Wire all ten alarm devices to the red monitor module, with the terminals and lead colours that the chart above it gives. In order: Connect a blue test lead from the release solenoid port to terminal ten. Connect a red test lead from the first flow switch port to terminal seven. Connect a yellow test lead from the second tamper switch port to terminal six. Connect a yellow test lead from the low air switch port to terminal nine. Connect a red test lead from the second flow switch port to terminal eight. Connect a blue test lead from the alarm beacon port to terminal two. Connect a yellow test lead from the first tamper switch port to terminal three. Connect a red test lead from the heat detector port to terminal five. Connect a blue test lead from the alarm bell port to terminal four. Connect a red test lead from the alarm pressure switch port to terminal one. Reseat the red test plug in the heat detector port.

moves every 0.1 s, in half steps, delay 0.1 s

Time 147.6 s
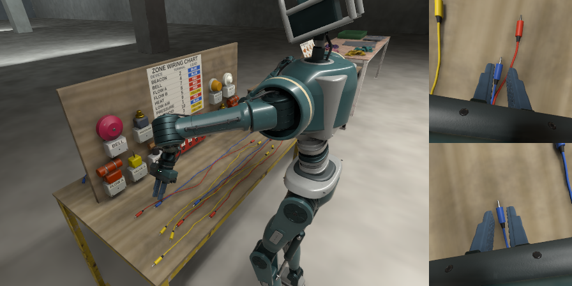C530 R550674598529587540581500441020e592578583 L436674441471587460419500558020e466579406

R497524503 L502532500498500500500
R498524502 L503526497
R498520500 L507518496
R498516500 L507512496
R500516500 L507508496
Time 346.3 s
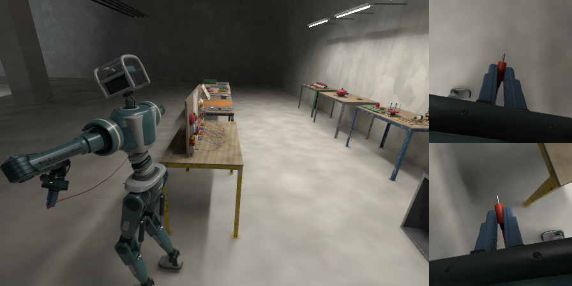C523 R347673646507587549599501485011e390604675 L311674460489587452403499522011e336599419

B437504553
B441504550
B446504546
B451504542
B456503537
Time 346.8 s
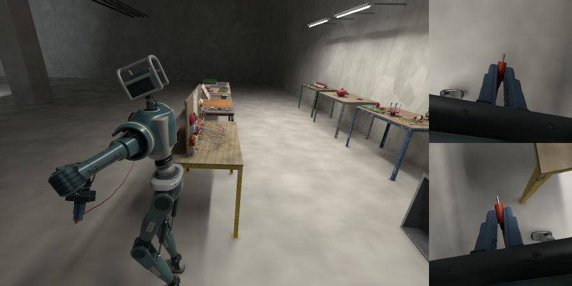C523 R359673630498587549600501502011e395604666 L356674440497587450400500505011e387599404

B462503533
B468503528
B473503523
B479502517
B485502513
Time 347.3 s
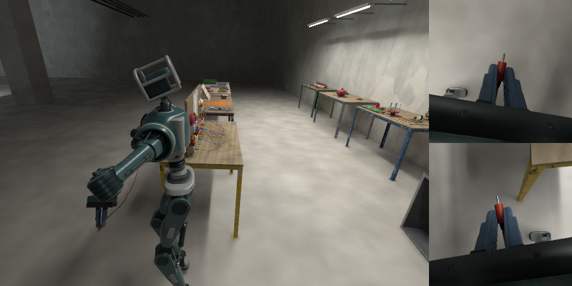C523 R366673621493587549599501512011e399604661 L382674432502587450400500495011e416599400

B491501508
hold
B497501502
B493503506
B487505510
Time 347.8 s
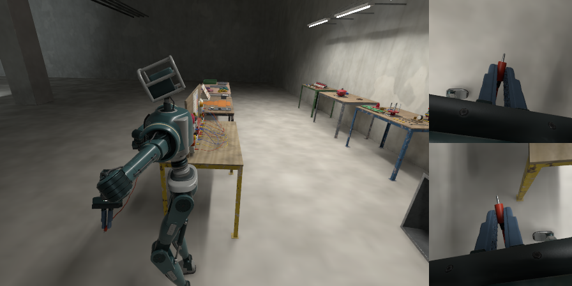C523 R367674620493587548599501514011e400604660 L387674431503587450400500493011e423599399

B482506514
B477508518
B473510522
B469511524
B464512528
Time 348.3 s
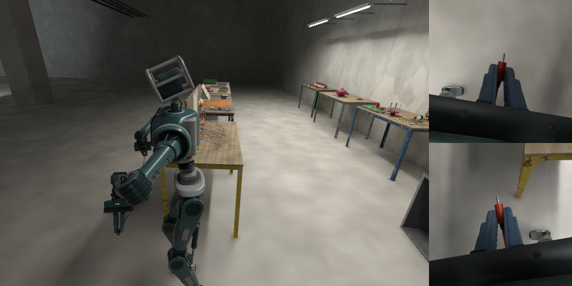C523 R375674611489587548598501521011e404604653 L407674424507587451401500486011e444599395

B459513532
B456514535
B452516537
B448517540
B445518543
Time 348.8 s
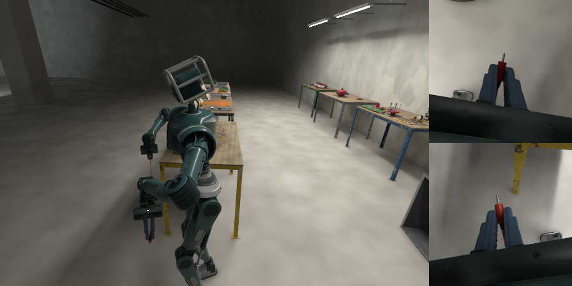C523 R390674597483587546594501533011e413604643 L445674416513587452403500474011e486599391

B442518547
B439519549
B436520550
B434521551
B431522554
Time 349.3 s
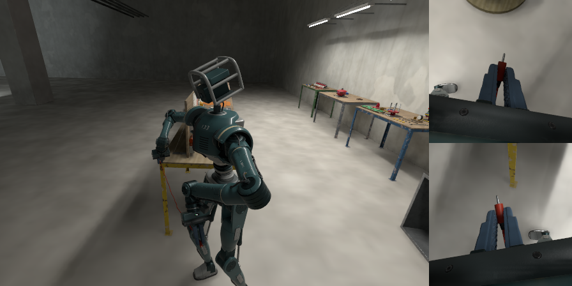C523 R412674581475587543587501549011e428604630 L499674412521587455410500457011e544599396

B429522556
B428522556
B427522557
B426523558
B425523559
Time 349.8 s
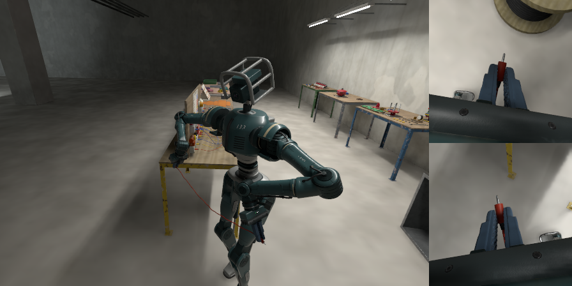C523 R442674568467587537575501566011e447604619 L562674420530587460420500440011e609599413

B425523559
B426523558
B426523558
B426523558
B427522557
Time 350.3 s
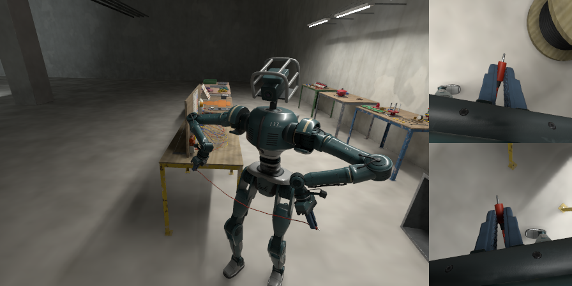C523 R475673561460587529560501580011e469604612 L623674442537587467435500424011e671599445

B428522556
B431521555
B433521553
B435521551
B436521550
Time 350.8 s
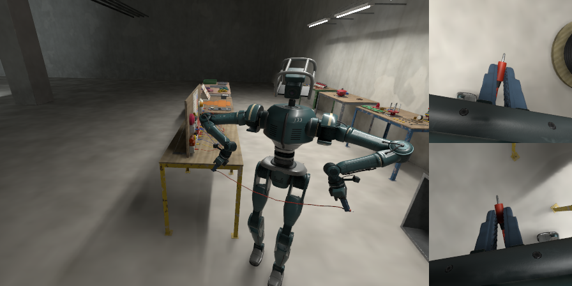C523 R507674560455587521543501590011e491604609 L675674473543587475451500413011e721599485

B439519548
B443518545
B446517543
B449517540
B452516537
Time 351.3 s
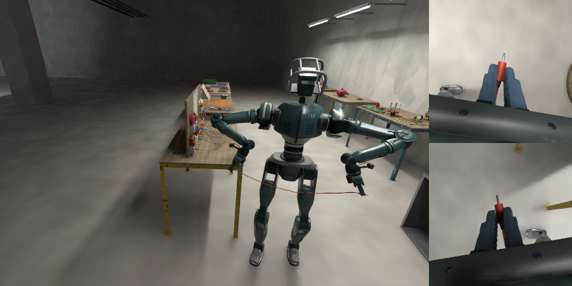C523 R532674565452587513527501596011e508604611 L712674506547587483466500406011e756599526

B457514534
B461513531
B466512528
B470510524
B474509520
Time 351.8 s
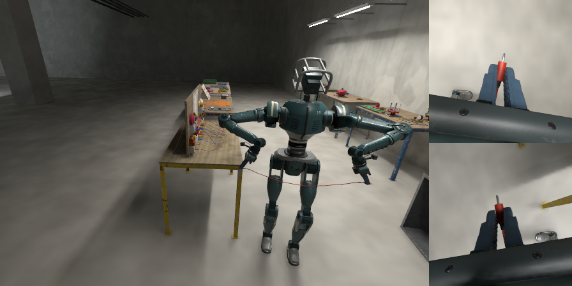C523 R549673570451587508517501599011e520604613 L734674531548587488476499403011e775599555

B478507517
B484506513
B489504509
B493503505
B496501502
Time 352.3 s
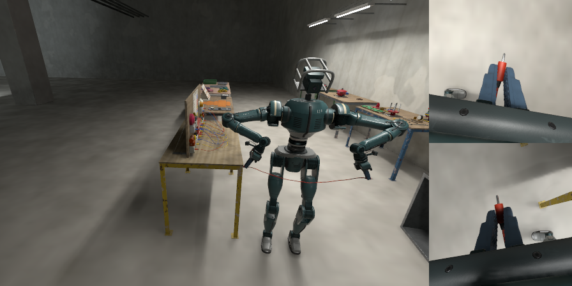C523 R555673573451587505513501599011e525604614 L742674542549587490481500402011e782599568

B494498497
B488495490
B479492483
B470490477
B461487472
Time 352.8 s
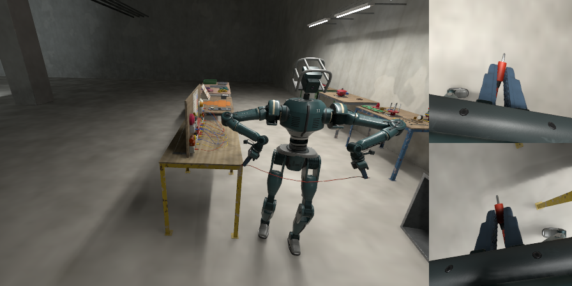C523 R551674585451587508517501599011e523604628 L737674547548587488476500403011e778599571

B454485466
B448483461
B443482457
B438480454
B435479451
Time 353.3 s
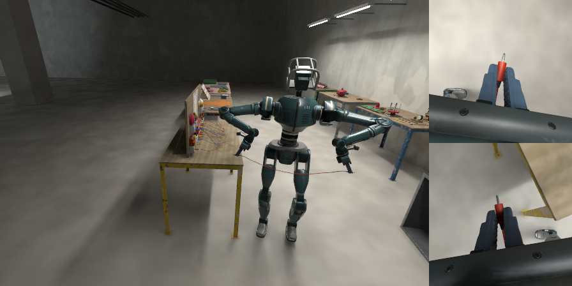C523 R543674630453587514531501595011e521604677 L721674565546587481463500407011e765599583

B432479449
B430479448
B429478447
B431478448
B432479449
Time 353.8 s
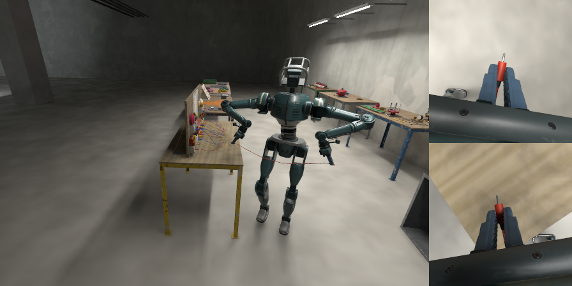C523 R542674690457587523548501588011e529604739 L705674593542587473446500416011e752599602

B435480452
B439481454
B444482457
B449483461
B456485467
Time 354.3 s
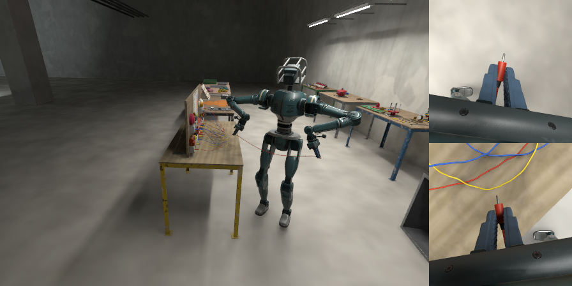C523 R550674740461587529561501579011e545604791 L695674618537587466433500426011e743599619

B463488472
R501500498502500501500 B471490478
B480493484
B488496491
hold
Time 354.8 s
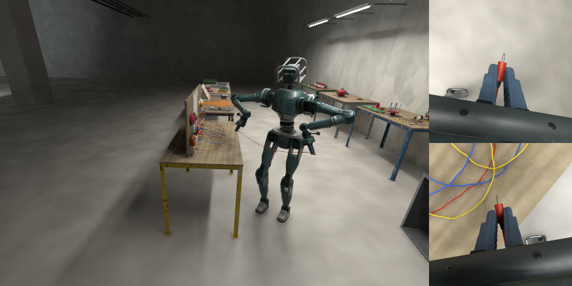C523 R556674762463587533567501574011e555605813 L692674630534587464428500431011e740599628

hold
hold
hold
hold
hold
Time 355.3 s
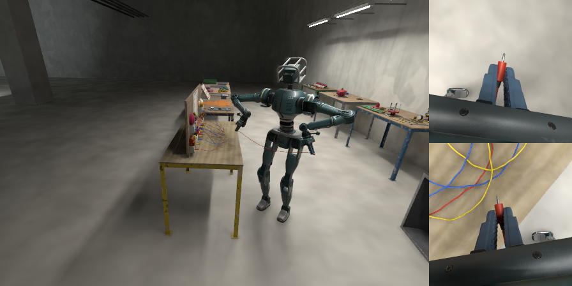C523 R556674762463587533567501574011e555605813 L692674630534587464428500431011e740599628

hold
hold
B500499499
B501497495
B503493489
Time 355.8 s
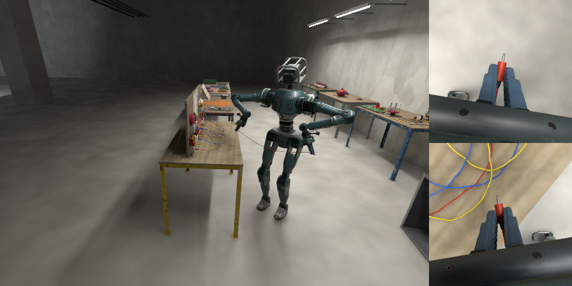C523 R556673763463587533567501574011e555605814 L691674630534587464428500431011e739599628

B505489481
B506484474
B508480467
B509476462
B510472456
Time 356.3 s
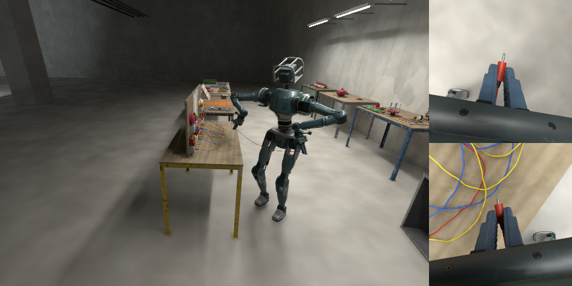C523 R550673778466587537574501567011e554605829 L671674632530587461421500439011e718599625

B511469452
B512466447
B512464443
B512462440
B513461437
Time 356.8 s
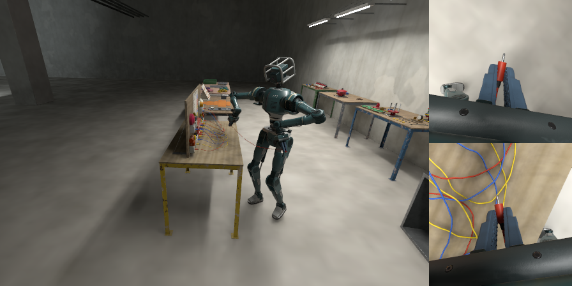C523 R542674810474587542586501551011e556605859 L633674643522587456411500455011e678599628

B514460435
B514460436
B514459436
B513460437
B513461438
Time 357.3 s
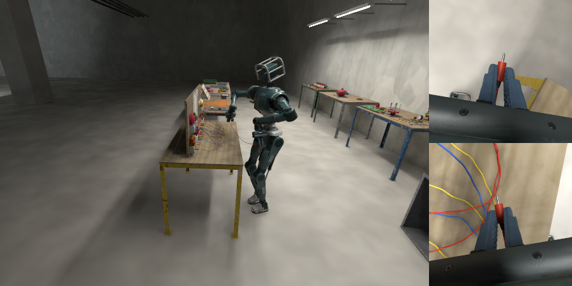C523 R541674849485587547595501530011e565605894 L590674666511587452403500477011e631599640

B513462440
B512464443
B511467447
B510470452
B510474457
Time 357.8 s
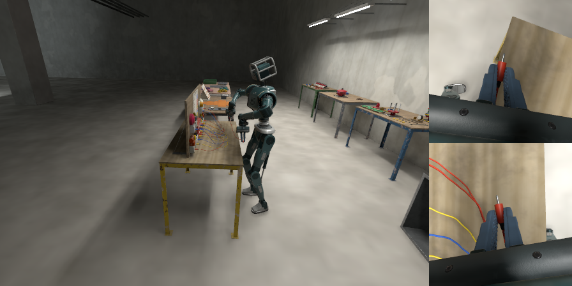C523 R547674882494587549599501510011e580605921 L559674693501587450400500497011e593599660

B509477463
B507481469
B505485476
B504489483
B503494490
